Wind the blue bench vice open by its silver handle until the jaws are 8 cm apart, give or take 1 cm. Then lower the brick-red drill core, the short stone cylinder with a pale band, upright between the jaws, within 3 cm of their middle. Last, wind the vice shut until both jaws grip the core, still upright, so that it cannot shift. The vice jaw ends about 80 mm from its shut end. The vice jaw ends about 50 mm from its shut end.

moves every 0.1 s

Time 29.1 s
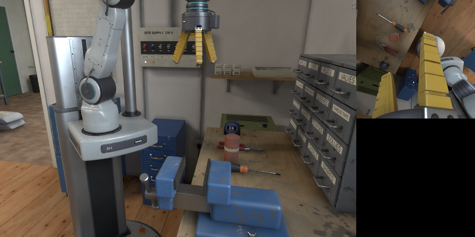C518 R514519442500600500417500445101e452465467

R499500499
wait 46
R498500498500500499500
R492500491498502496500
R483499482496504491500
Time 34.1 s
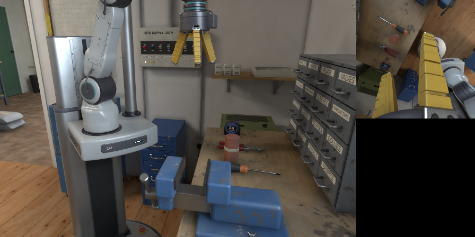C518 R512519440504600498416502446101e450464467

R473499471493507485500
R466499463489509482500
R462498458487510481500
R462498456485511482500
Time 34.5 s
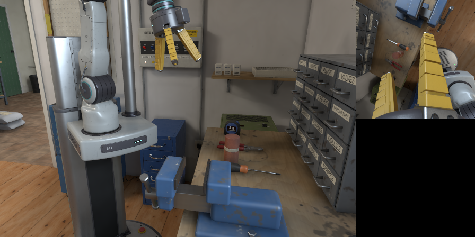C518 R498519425528594480412517457101e430460475

R461498455483512484500
R460499455482512485500
R460499456481512487500
R462498457480512489500
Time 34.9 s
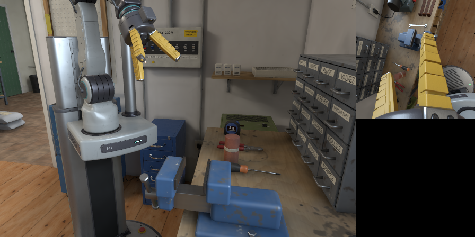C518 R483518408540578452410526466101e417460487

R463498459480511491500
R464498460481511493500
R465499462482511494500
R468499465482510495500
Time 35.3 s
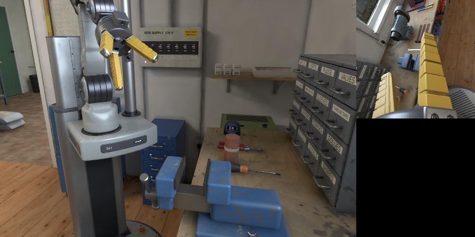C518 R471517395539559430408528472101e416461493

R474499473486508497500
R481499481490505499500
R490500488495503500500
hold
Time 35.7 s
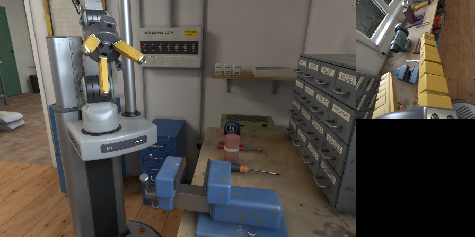C518 R464517387535547419407527475101e419461492

R498500497
hold
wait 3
R500501498
hold
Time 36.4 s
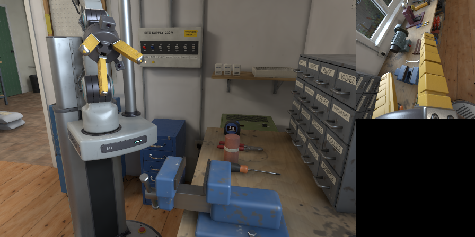C518 R463517387534547418407526476101e419461492

hold
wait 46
R499502498
R499505498e500505500
R500510499e500511500
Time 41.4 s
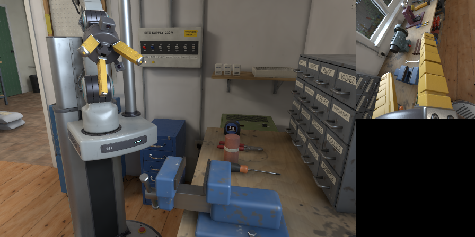C518 R463518387534547418407526476101e419461491

R500514499e500515501
R500517499e500518500
R500521498e500520500
R500525499e501521498
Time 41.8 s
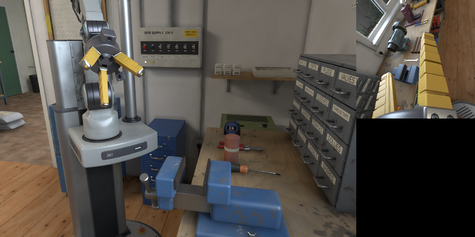C518 R463525387534547418407526476101e419469491

R500527499e501520497
R500524499e501520499
R500521499e500521500
R500519499e500521501
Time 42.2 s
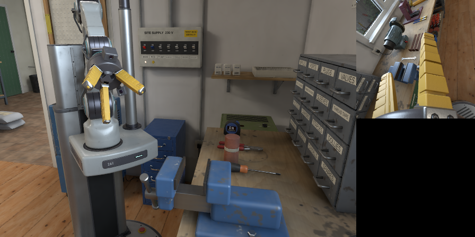C518 R463536387534547418407526476101e419477491

R500520499e500521500
R500522498e500521500
R499523499e500522500
R499521499e500522501
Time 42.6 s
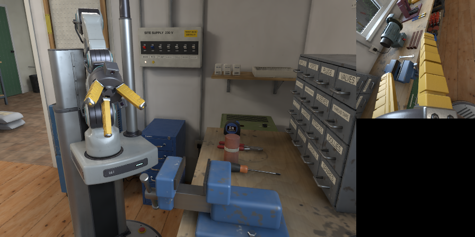C518 R463545387534547418407526476101e419487491

R500521499e500521500
R500521498e500521500
R500522499e500521500
R500521499e500521500
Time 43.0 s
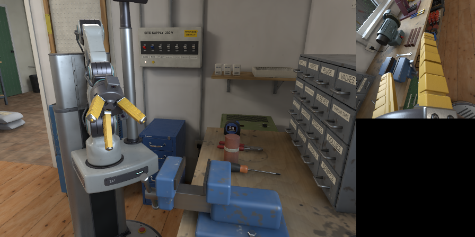C518 R463553387534547418407526476101e419496491

R500520499e500521501
R500521499e500521500
R500521499e500521500
R500522499e500521500
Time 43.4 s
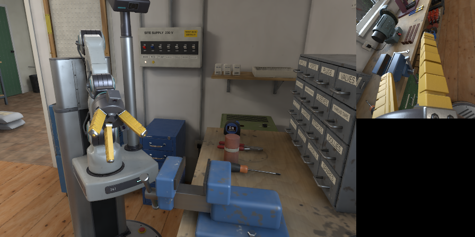C518 R463562387534547418407526476101e419505491

R500521499e500521500
R499521499e500521500
R499521499e500521500
R500521499e500521500
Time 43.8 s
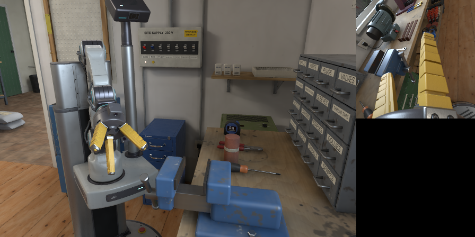C518 R463572387534547418407526476101e419514491

R500521499e500521500
R500521499e500521500
R500521499e500521500
R500520499e500521500
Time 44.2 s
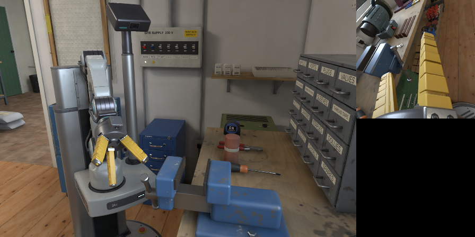C518 R463581387534547418407526476101e419523491

R500521499e500521500
R500521499e500521500
R500520499e500521501
R500517499e499521502
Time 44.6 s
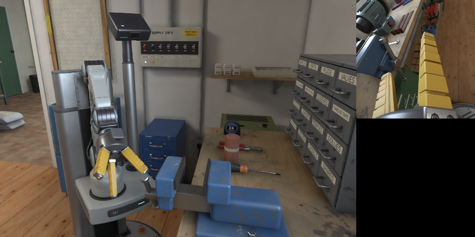C518 R463589387534547418407526476101e419532491

R499513499e499519503
R499509499e499512502
hold
hold
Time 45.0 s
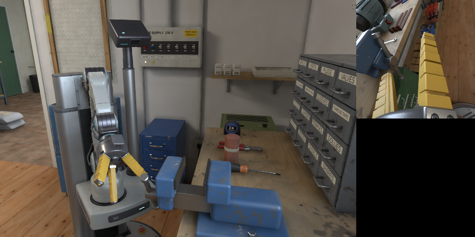C518 R463593387534547418407526476101e419537492

R500501499
hold
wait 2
R510506497500498500500
R521512495500495500500
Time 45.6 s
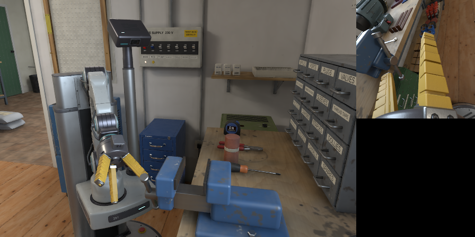C518 R463593387535546418407526476101e419537490

R524518493500495500500
R521521491500496500500
R511525487500499500500
R500528481500502500500
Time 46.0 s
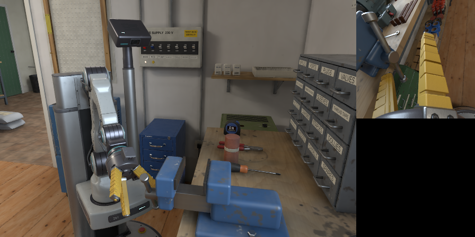C518 R472601383540547421408526470101e424536479

R492523470500505500500
R488513460500507500500
R486495456500507500500
R486477461500506500500
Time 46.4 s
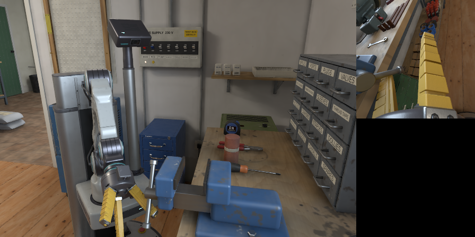C518 R470608370534546418407527476101e430537465

R489460474500504500500
R493451490
R499451509499500498500
R505460526500497498500
